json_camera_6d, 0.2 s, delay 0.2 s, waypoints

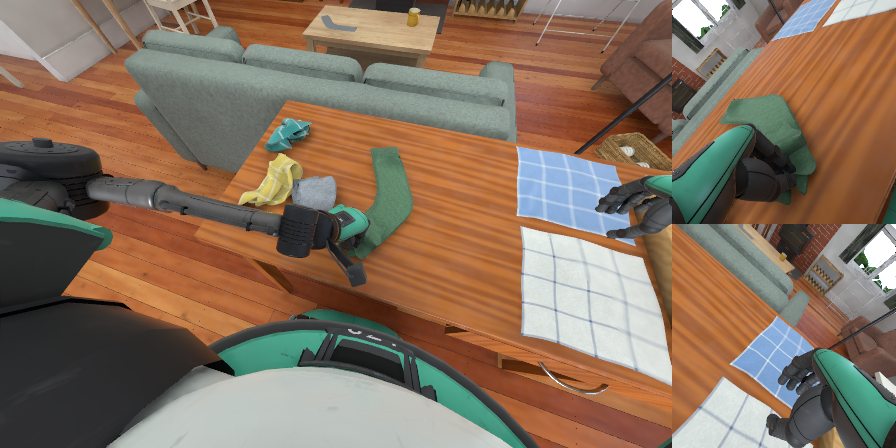R 513 -8 417, 3 46 89, 26 -86 44, 40, tips 15 19 124, 21 74 125, 4 74 125, -12 75 121, -28 77 109. L 37 46 519, 4 48 88, -71 63 -31, 0, tips 16 -39 125, 22 -52 126, 4 -48 125, -13 -47 121, -28 -49 109. Base. Head 15 55. Camera 1277, -3 -47 -88
{"right": {"position": [0.513, -0.008, 0.417], "rotation": [-0.965, -0.214, 0.149, 0.259, -0.860, 0.439], "gripper": 0.040, "thumb": [0.015, 0.019, 0.124], "index": [0.021, 0.074, 0.125], "middle": [0.004, 0.074, 0.125], "ring": [-0.012, 0.075, 0.121], "little": [-0.028, 0.077, 0.109]}, "left": {"position": [0.037, 0.046, 0.519], "rotation": [0.701, 0.612, -0.366, -0.712, 0.629, -0.312], "gripper": 0.000, "thumb": [0.016, -0.039, 0.125], "index": [0.022, -0.052, 0.126], "middle": [0.004, -0.048, 0.125], "ring": [-0.013, -0.047, 0.121], "little": [-0.028, -0.049, 0.109]}, "base": [0.000, 0.000, 0.000], "head": [0.261, 0.961]}

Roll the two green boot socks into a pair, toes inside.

{"right": {"position": [0.513, -0.008, 0.417], "rotation": [-0.965, -0.214, 0.149, 0.259, -0.860, 0.440], "gripper": 0.039, "thumb": [0.015, 0.019, 0.124], "index": [0.021, 0.074, 0.125], "middle": [0.004, 0.074, 0.125], "ring": [-0.012, 0.075, 0.121], "little": [-0.028, 0.076, 0.109]}, "left": {"position": [0.041, 0.037, 0.511], "rotation": [0.708, 0.608, -0.359, -0.706, 0.585, -0.399], "gripper": 0.000, "thumb": [0.019, -0.075, 0.107], "index": [0.019, -0.031, 0.116], "middle": [0.005, -0.042, 0.121], "ring": [-0.013, -0.047, 0.121], "little": [-0.028, -0.049, 0.109]}, "base": [0.000, 0.000, 0.000], "head": [0.256, 0.962]}
